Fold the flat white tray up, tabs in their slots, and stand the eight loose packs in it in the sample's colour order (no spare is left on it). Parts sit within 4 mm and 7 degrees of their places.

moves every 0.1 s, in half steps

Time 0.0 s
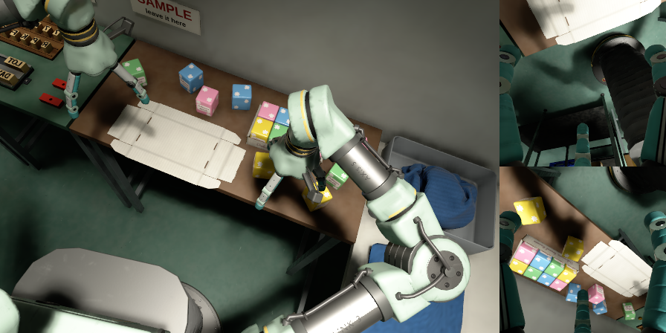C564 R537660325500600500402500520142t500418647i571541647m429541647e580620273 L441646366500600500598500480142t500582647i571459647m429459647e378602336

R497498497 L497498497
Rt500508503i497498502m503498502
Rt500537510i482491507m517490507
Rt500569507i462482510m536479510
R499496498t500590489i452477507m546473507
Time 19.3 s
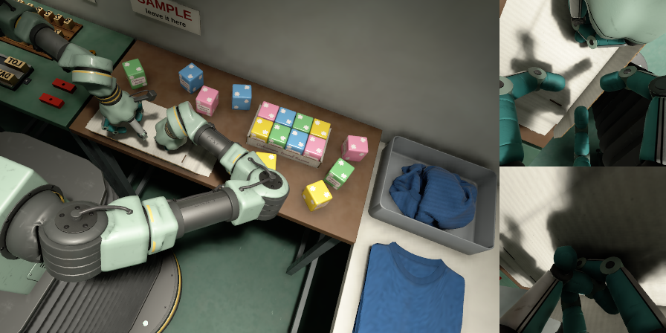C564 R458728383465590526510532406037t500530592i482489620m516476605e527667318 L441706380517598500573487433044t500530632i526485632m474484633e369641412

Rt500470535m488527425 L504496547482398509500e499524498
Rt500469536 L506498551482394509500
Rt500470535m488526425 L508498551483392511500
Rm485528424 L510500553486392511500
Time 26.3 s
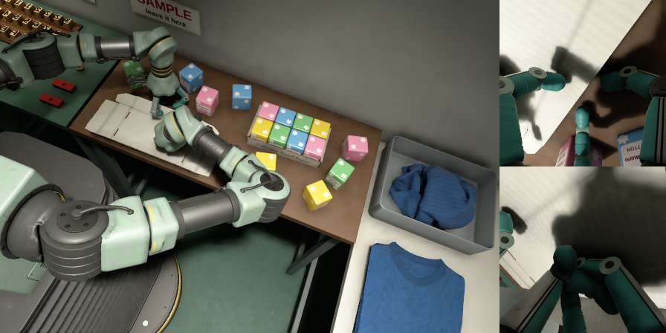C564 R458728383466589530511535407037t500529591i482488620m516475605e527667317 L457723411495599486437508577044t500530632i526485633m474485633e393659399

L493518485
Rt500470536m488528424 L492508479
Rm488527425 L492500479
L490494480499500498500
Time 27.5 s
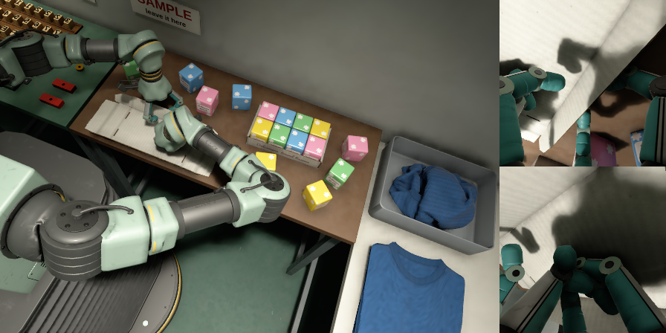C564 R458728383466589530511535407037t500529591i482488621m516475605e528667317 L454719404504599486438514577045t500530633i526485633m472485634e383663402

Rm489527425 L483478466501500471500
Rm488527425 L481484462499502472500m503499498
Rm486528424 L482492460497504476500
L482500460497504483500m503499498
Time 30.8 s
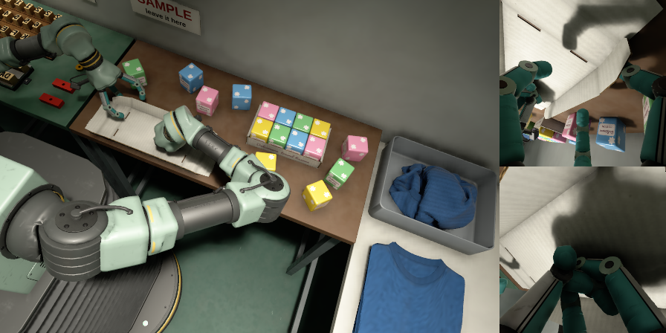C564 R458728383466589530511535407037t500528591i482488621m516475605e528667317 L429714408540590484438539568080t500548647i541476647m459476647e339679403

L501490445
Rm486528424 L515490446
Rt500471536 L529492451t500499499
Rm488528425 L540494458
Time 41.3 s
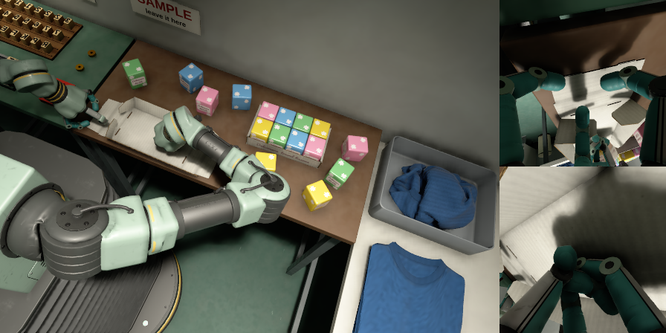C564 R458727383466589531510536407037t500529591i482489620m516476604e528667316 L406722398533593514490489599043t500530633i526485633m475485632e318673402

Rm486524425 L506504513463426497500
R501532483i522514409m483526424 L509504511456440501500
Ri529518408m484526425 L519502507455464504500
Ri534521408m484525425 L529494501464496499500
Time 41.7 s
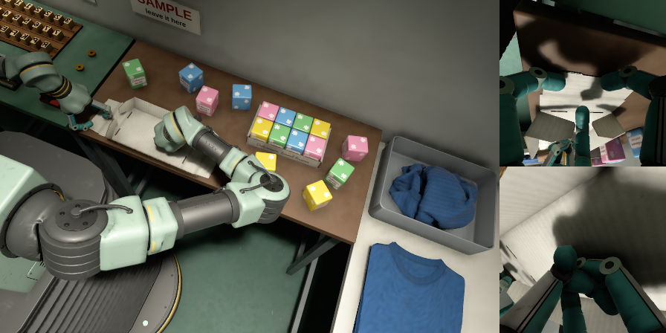C564 R458728383466589531510536407037t500529591i482489620m516476604e528667316 L407723399530595506459508591043t500530633i526485633m475485632e320677400

Ri535522407 L537482496476522489500
Rt500473536m481526424 L538472493488536477500
Rm480526424 L538466493494540471500
Rt500473536i534523407m482525424 L540466492495538470500
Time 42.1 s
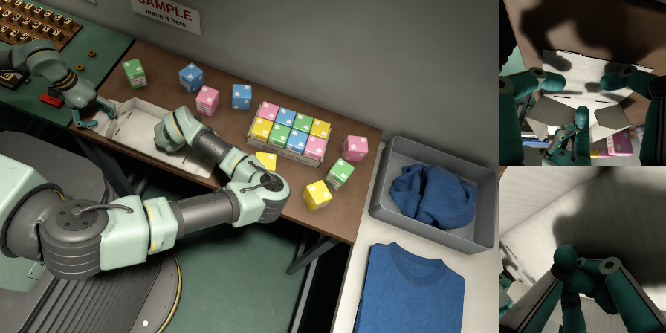C564 R458728383466589531510536407037t500529592i482489620m516476604e528667316 L412720398537592492471520594043t500530633i526485633m474485632e322677400

Rt500473536m482524424 L541468491495534473500
L546474490496526479500
Rt500473536m479526423 L549480491
Rt500472536i534524407m479525423 L549486488
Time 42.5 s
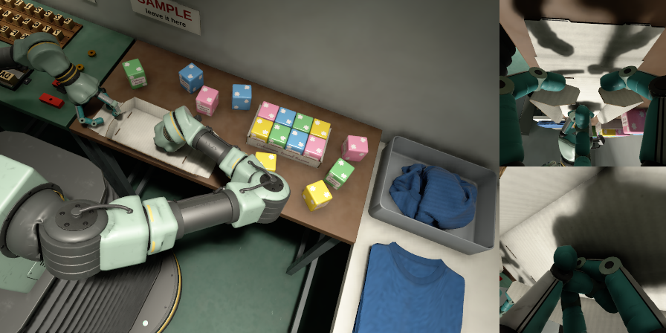C564 R458728383466589530510536407038t500530593i482489620m516476604e528667316 L419716397546587483488525596043t500530633i526485633m474485632e324679400

Rt500472536m480525423 L548492486
Rt500472537m481524423 L539496487500502500500
Ri533524407
Rt500475533i533525407m478525422
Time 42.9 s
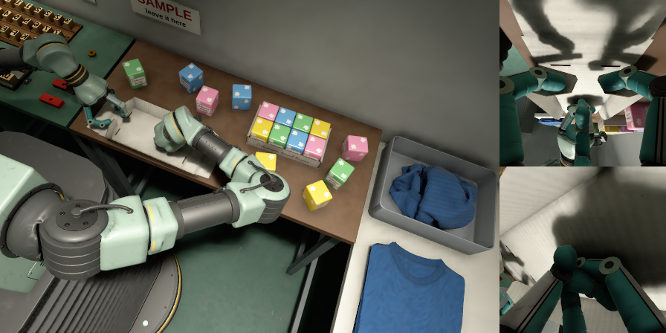C564 R458728383466589530510536407039t500531595i482488620m516476604e528667316 L425715395547587482490525596043t500530633i526485633m474485632e329679402

Rt500475534
Rt500472536i527520407m480525422
Rt500473536i520514409m480524422
Ri518512410m480523422
Rm477525421
Rt500473537m477524421
Ri518511410m479524422 L502498496
Rm479523422
Rt500472537m477525421
Rm477524421
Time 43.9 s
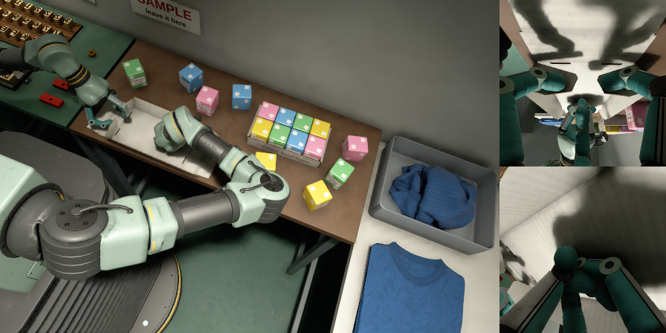C564 R458727383466589531510536407039t500532595i482489620m516476604e528667316 L425715395547587482490525596043t500530633i526485633m474485632e330679402

Rm479524421
Rt500472537m479523421
Rm477524420
L500498500
R502534485m479524421 L489498505
R501536487t500471535m479523421 L473498510500502500500
R500538488t500469536m477524420 L451498516502506503500
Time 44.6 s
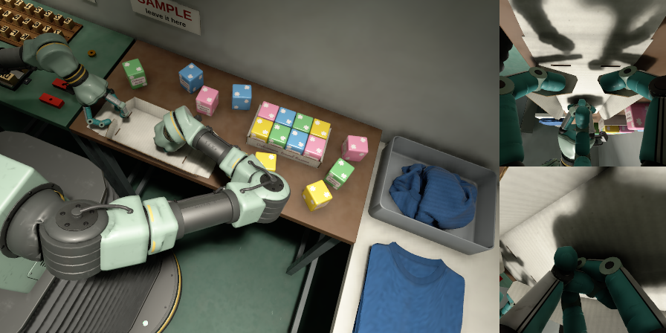C564 R458727383466589531510536407039t500533597i482489620m516476604e528667316 L423715396547587482491525596043t500530633i526485633m474485632e329679402

R501538490 L436498519504510507500
Rt500474534i522514409m479524421 L433500518508516516500
Rt500472537i519512410m479523421 L436504514511520526500
Ri518511410m477524420 L441506511514524534500
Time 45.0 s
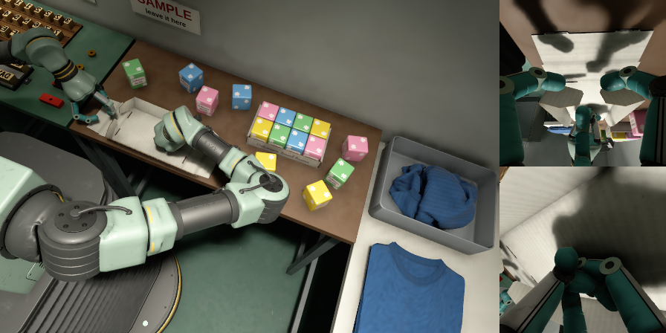C564 R458727383466589531510536407038t500532595i482489620m516477603e527667316 L413715398538591482496520598043t500530633i526485633m474485632e323675402

Rm476523420 L443510510517524539500
Rt500471537m479523421 L445512506517524539500
Rm479522421 L449518506519524538500
Rm476524420 L462530503515520531500
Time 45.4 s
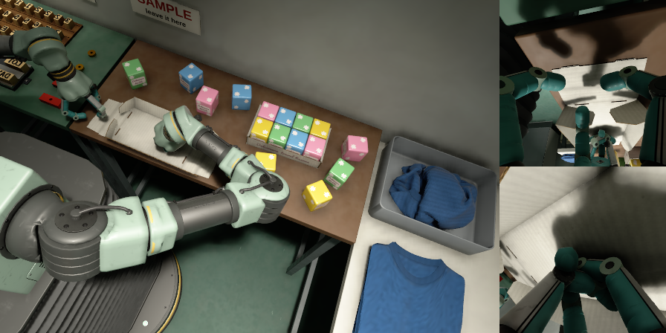C564 R458727383466589531510536407039t500532595i482489620m516477603e527667316 L405718399519597487506512599043t500530633i526485633m474485632e324667406

Rm476523420 L475540501511514526500
Rt500471537m479523421 L487542499
Rm479522421 L496538498504504510500
Rt500471537m476524420 L503526498
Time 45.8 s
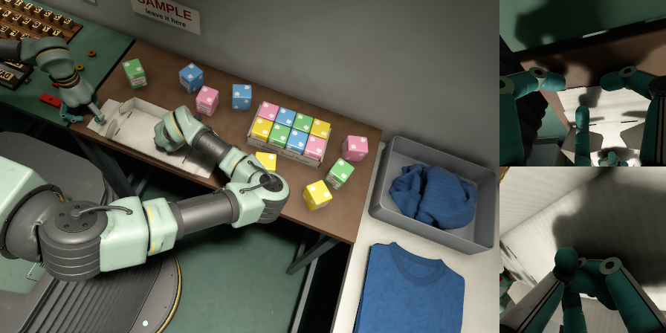C564 R458727383466589531510536407039t500533596i482489620m516477603e527667316 L402724400509599490509509599043t500530633i526485633m474485632e327666407

Rm476523420 L508516497
Rm478523421 L510508496
R498540489m479522421 L513504494
Rt500475532m476524420 L515504493500500500500
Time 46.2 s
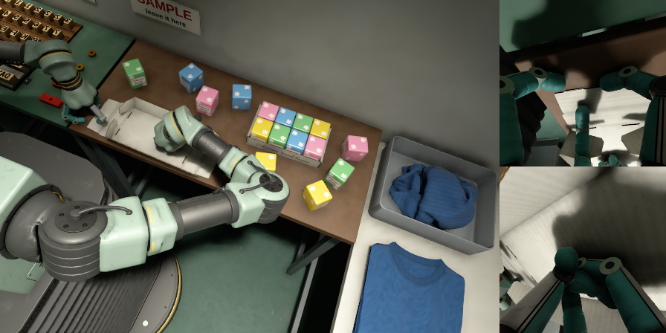C564 R458727383466589531510536407039t500533597i482489620m516477603e527667316 L403725399509599491509508599043t500529632i526485633m474485632e328667407

R496538490t500474532m476523420 L516502492503500498500
Rt500471536i522513409m478523421 L513498494511500488500
R496538490i529517408m479522421 L512494493518502477500t500501501i501499500
Rt500469537i534520408m476523420 L514488492523502469500
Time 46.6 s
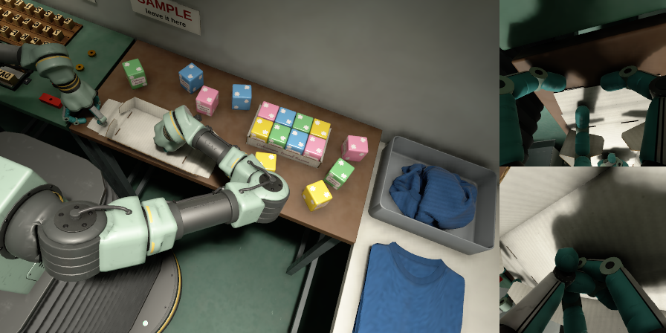C564 R458727383466589530510536407039t500533596i482490620m516477603e527667316 L403725399514599496509502600043t500530633i525486632m474485632e327668406

Rt500474534i523514408 L515484493525504468500
Rt500474534i519511410m478522421 L518482491523504469500i501498501
Ri518510410 L522484491522500472500
Rm476523421 L517488494514484477500i500500501
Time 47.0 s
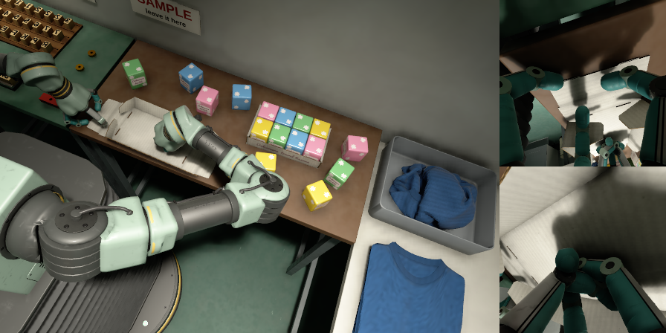C564 R458727383466589531510536407039t500533596i482490620m516477602e527667317 L406723398529596508509489599046t500531633i528484633m474485632e321670404

L516490499507466481500i499501500
R498540489m478522421 L515494505495448484500i496501499
R500540488 L515498509482436490500i493501498
Rm476523421 L515502512468428494500i491501498
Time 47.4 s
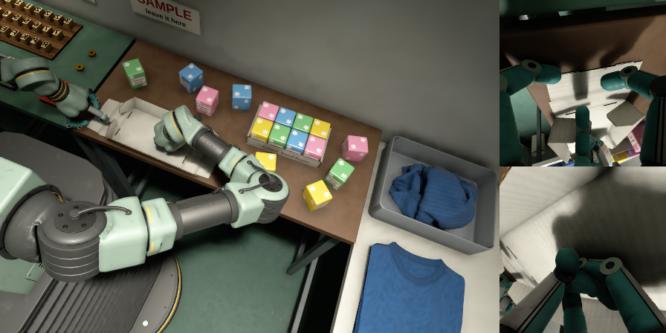C564 R458727383466589531510536407039t500534596i482490620m516477602e527667317 L407722399532594513484492598049t500530633i535487634m474485632e319674401

R500540488m476522421 L517504513457430499500i487499498
Rt500474535m478522421 L525504510454450503500i484498497
Rt500474534m478521421 L536500506458478500500i482496497
Rm476523421 L547490499471508492500i479494497
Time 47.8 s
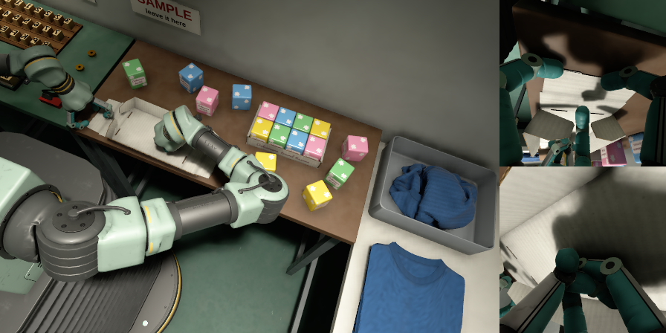C564 R458727383466589530510536407039t500534597i482490620m516477602e528667316 L408723400529596499461512591051t500530633i540493633m474485632e322677401

Rt500470536i521512409m476522421 L553476495483528480500i476492496
Rt500472533i528516408m478522422 L557468493491536470500i472490495
R495540489495500503500t500472533i534520408 L560462491495536465500i468488494
Ri535521407m476523422 L561466488493532467500i466486494
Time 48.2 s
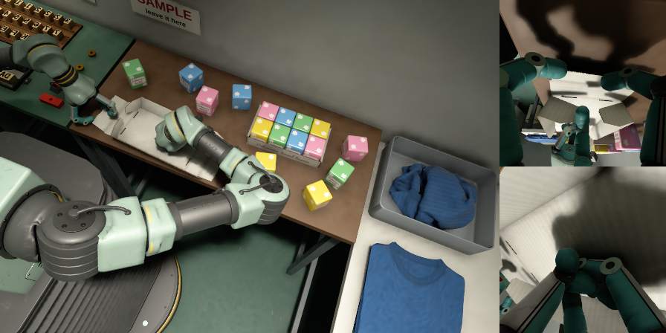C564 R459727383466589530510535407039t500534596i482490620m516477602e528667316 L413718399538592488480521596046t500530633i534494630m474485632e323677401

L561472488494528471500i469486494
Rt500474534i531519407m478523422 L561486485494520480500t500502501i487492499m502501499
Rt500474534i525515408m479522423 L557492493t500499500i503504503m505503498
Rm476523421 L550492490t500499500i510499506m499500501
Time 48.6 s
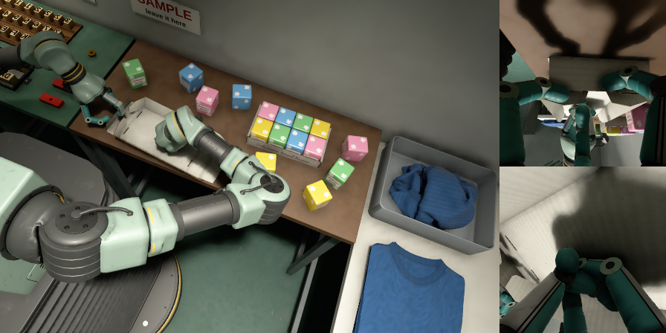C564 R458727383466589530510535407039t500533595i482490620m516478602e528667316 L423715397546587481492525597037t500530633i516484629m477486631e327679401

Ri520511410 L542496488i511497506m498499501
Ri519510410m478522422 L530498488i510498505
Ri518510411 L518500491i509500503
Rm476523421 Li507502502
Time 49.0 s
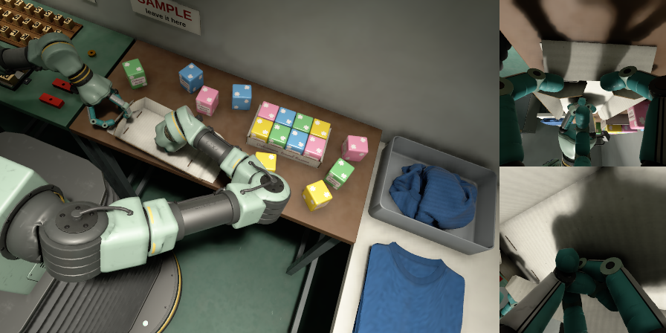C564 R458727383466589530510535407039t500533595i482490620m516478602e528667316 L427715395546587481493525597044t500530633i526483633m474485633e332680402

Rm476522421 Li506502501
Rt500474534i524513409m478522422 Li504502501
Ri530517408m479522423
Rt500473533i535520407m477523422 Li501501500
Rt500473532m477523423 Li500501500
Ri535521407m479523424 L499502503i499500500
R495538492t500469534m480522425 Li498500500
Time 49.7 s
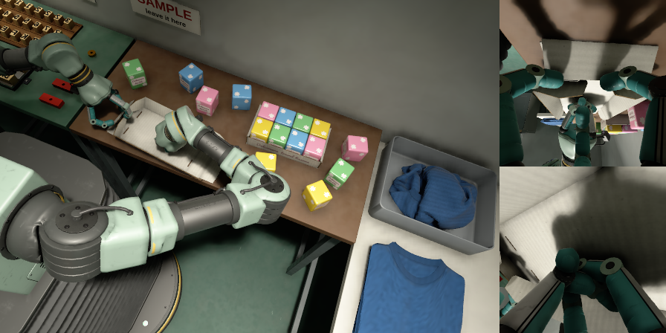C564 R458728383466589530510535407039t500533595i481490620m516478602e528667316 L427715395546587481493525597045t500530633i529485634m474485633e332680402

Rt500467536m478524424
Rt500473531 Li498500499
Rm481524426 Li498500499
Rt500474532i534522408m481523426 Li498500499
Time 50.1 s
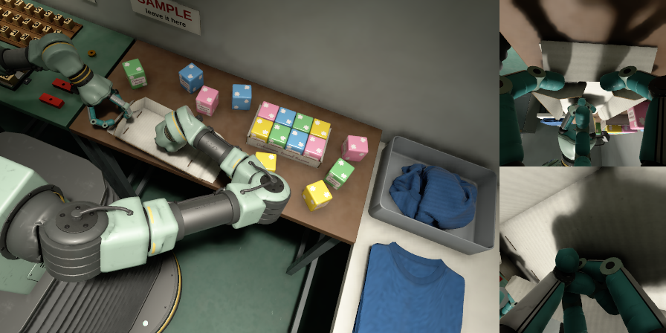C564 R458728383466589530510535407038t500531592i481490620m516477602e528667316 L427715395546587481493525597044t500530633i527485633m474485633e332680402

Rm479525425
Rm480525426 L498500501i498500500
Ri534523408m482525427
Rt500474532m483524427 L495500508501504502500
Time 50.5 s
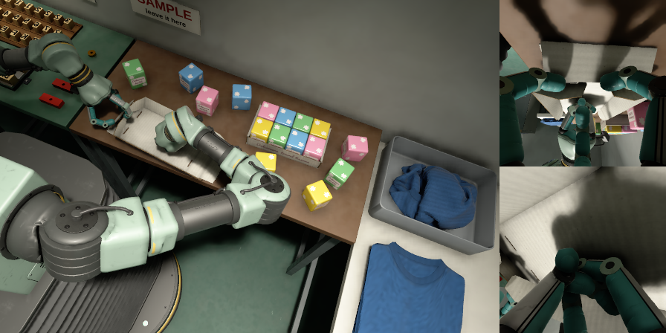C564 R458728383466589530510535407038t500531591i481489620m516477602e528667316 L427715395546587481493525597043t500530633i525485632m474485633e332680402

R496538490m481526426 L490502518502508503500
R499538491m481525426 L482506532503512508500
R501538490m484525427 L474512542506514513500
Ri533524408 L471520544509512518500i501500501
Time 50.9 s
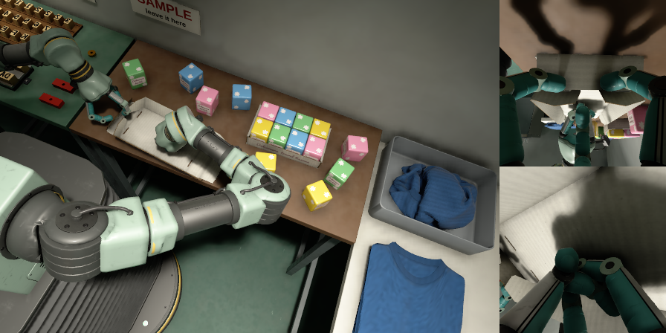C564 R458728383466589530510535407038t500531590i481489620m516477602e528667316 L424716400542589480497523597043t500530633i525485632m474485633e332678403

Rt500474533m482526426 L469530538512510523500
R501538490 L478536525514504526500
Ri533525408m485526427 L490540514514502529500
Rt500473533m485525427 L504534502512500523500
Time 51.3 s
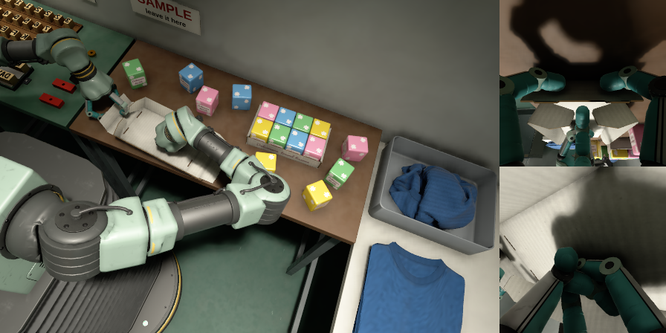C564 R458728383466589530510535407038t500530591i481489619m516476603e528667316 L421722404529594485497516599043t500530633i526485633m474485633e333674405

R499538491t500473534m483527426 L513526494
Ri533526408m483527426 L516514492
R497536492m486527427 L515508493
Rm486526427 L510498496497500495500
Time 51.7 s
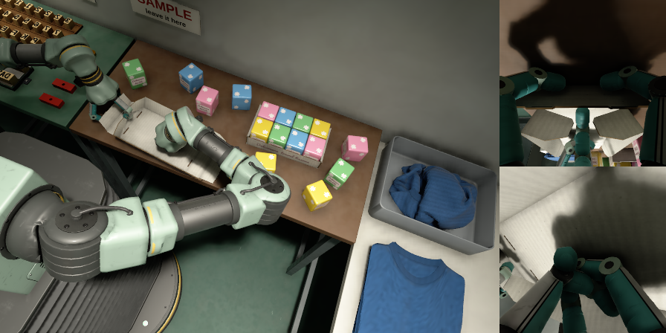C564 R458728383466589530510535407037t500529590i481488619m516476603e528667316 L422724403525596488497514599043t500530633i526485633m474485633e338673406

R496538493t500475534i532527409 L506490499492500484500
Rt500475534m484528426 L506480499486500474500i501500500
Rm486527426 L508472497484500467500
Ri532528409 L510468496483500466500
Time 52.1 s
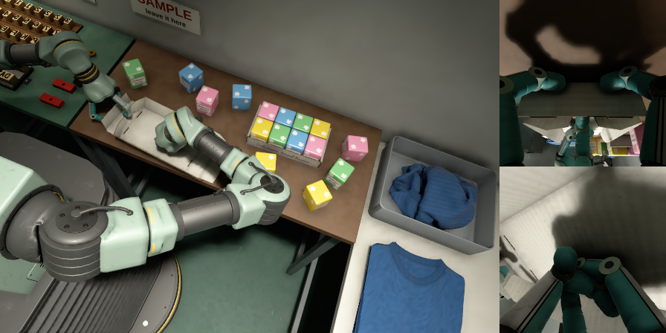C564 R458728382466589530510535407037t500529589i482488620m516476603e528667316 L423722402536592482498520598044t500530633i526485633m474485633e334676404

Rm487526427 L513466494485500469500
Ri531528409 L518468491486502474500
Rm484528426 L521468489488502477500
Ri531529409m487528426 L526472486489502479500i499500500
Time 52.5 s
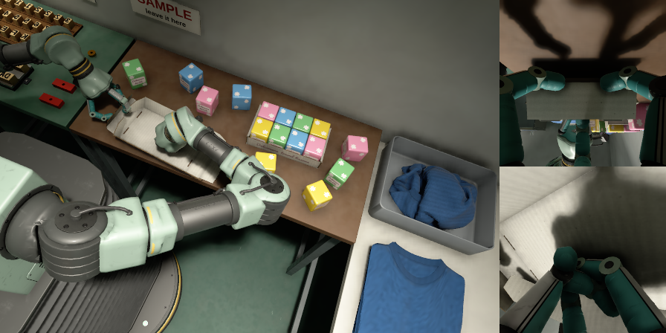C564 R458728382466589530510535407037t500529590i482488619m516476603e528667316 L425717401548584476502527596044t500530632i527485633m474485633e330679402

Rm487527426 L530476484491502482500
R499538494m487526427 L532480483492502486500i499499500
Rt500474534 L535486480494502490500t500501501
R500536493m485528426 L532492483i499499500
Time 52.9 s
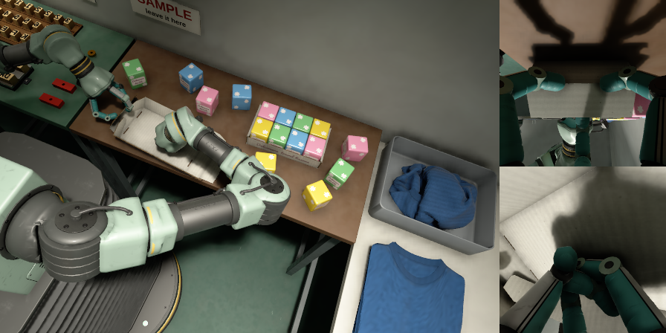C564 R458728382466589530510535407038t500530590i481488619m516476603e528667316 L430713399554580473504530595043t500529632i526485632m474485633e331681401

Ri531530409
Rm487527426
Rt500473534m487527427
Ri530530410m487526427 Lt500501501
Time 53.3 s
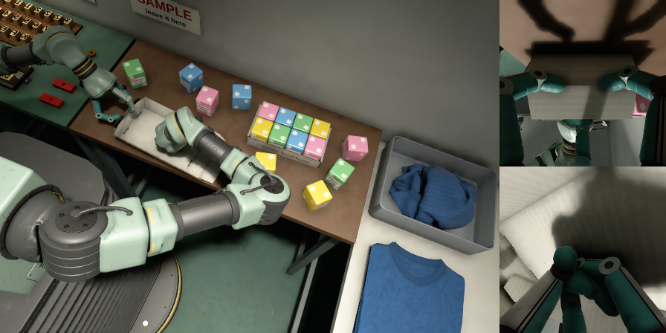C564 R458728382466589530510535407037t500528589i482488619m516476603e528667316 L431713398555579472505530595043t500530632i525485632m474485633e333682401

Rm485528425 L503502498i501500501
Rt500475534i530531410
Rm487527426 L497504502t500501502
Rm488527427 L486508511501498502500
Rm488526427 L473506517i502500502
Rm485528425 L464504522t500500501i501501501m501501500
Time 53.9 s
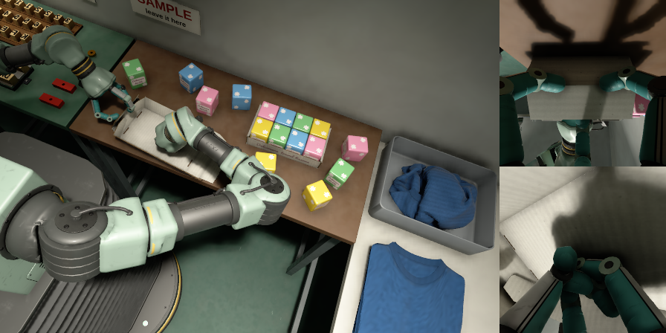C564 R458728382466589530510535407037t500528589i482488619m516476603e528667316 L430713399554579473504530595043t500529633i525484632m474485633e331681401

L458494524498496504500t500498499i498502499m503502498
Rm487528426 L455484523493490504500t500493497i492505496m508505496
R500528493m488527427 L454480524483476511500t500488494i485508491m514508492
R500514493t500475535 L453482527471456518500t500484492i480511487m519511488
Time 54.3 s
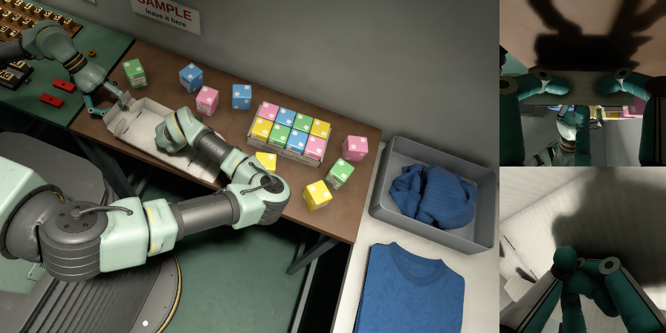C564 R458728382466589530510535407037t500529589i482488619m516476603e528667316 L424712403554580473499532595028t500523630i519489629m481489629e326679401

R499496494m485528425 L459492525462438526500t500500503i501499504m499499504
R500472496 L468502520455426530500t500504503i503498505m497498505
R500440496m487528426 L478510509452422532500t500500502i500500504m501500504
R500402496i521518409 L486516500454420531500t500501501i501500502m499500502
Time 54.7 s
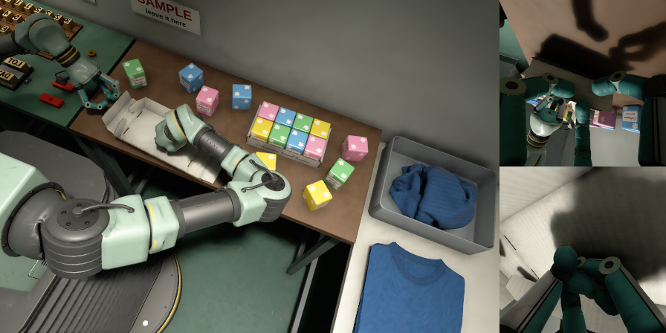C564 R458726382465590528509533406038t500530591i482488620m516476603e528666316 L418712407552581474465548580019t500520631i514491630m486492630e323679400

R501382494i518514410m488527426 L494516494455422530500t500497499i497502499m503502499
R506386494i518512411m488526426 L502518492457422529500t500502502i505498503m495497503
R512408497487504487500t500473533i518511411m485528425 L506514494465436524500
R521438499467510466500m487527426e477412588 L505508497477458517500
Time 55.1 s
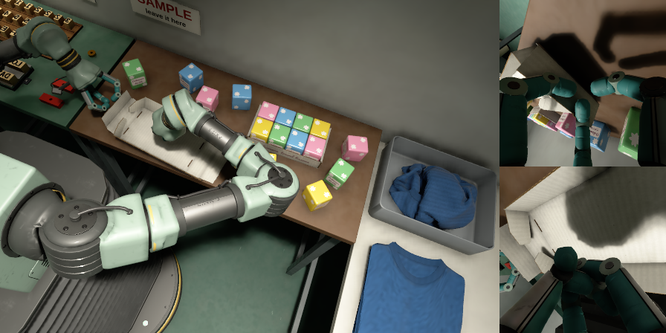C564 R459710382466590528509533406037t500529590i482489620m516476603e530657317 L418714406549583475431555548021t500519632i516491632m484491632e324683398

R524460501453516451500m488526426e458406618
R527478502448516447500t500475534
R522486501459514457500m485528425 L497500499
Rm485527425
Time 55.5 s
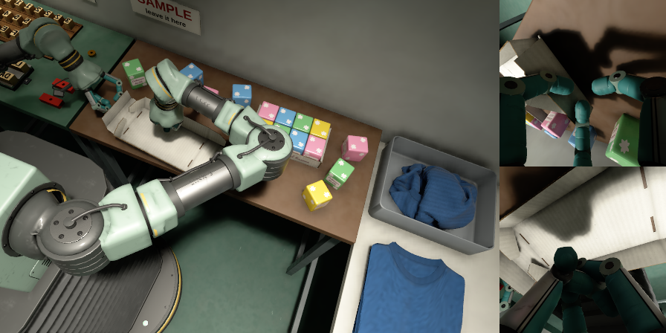C564 R464706382489599508507508401036t500528589i481489620m516476603e525645333 L418715406548584475425554538024t500520632i517490632m483490633e325683398

Rm487527426
Rm487526426
Rm484527425
hold
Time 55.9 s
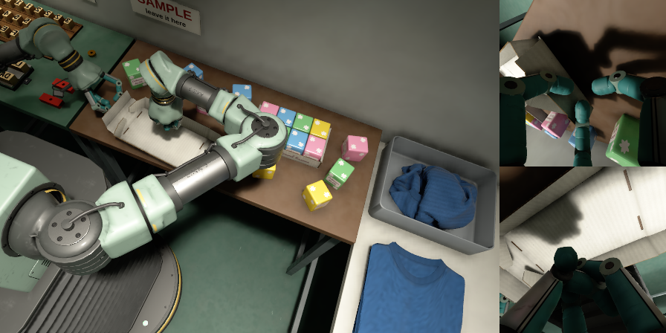C564 R465705381495600503505503400037t500529590i481490620m516476603e523642336 L418715406548584475425554538024t500520632i517490632m483490633e325683398

Rm486527426
Rm485526426
R499498498t500475534m482527425
R501500497 L500496496
Rm483526426
Rt500474534m483525426
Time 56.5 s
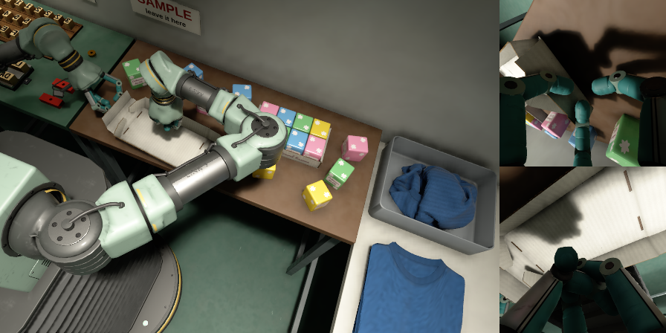C564 R465705382495600503505503400037t500530591i481490619m516476603e523642336 L418715406548584475425554538024t500520632i517490632m483490633e325683398

Rt500474534m480526425 L498496497
Rt500474535
Rm481525425
Rt500476535m481524425
Rt500480531i514507415m485523427
Rt500459545i497497434m502511443
Rt500424553i489492472m508505478
Rt500381543i510504515m492512524
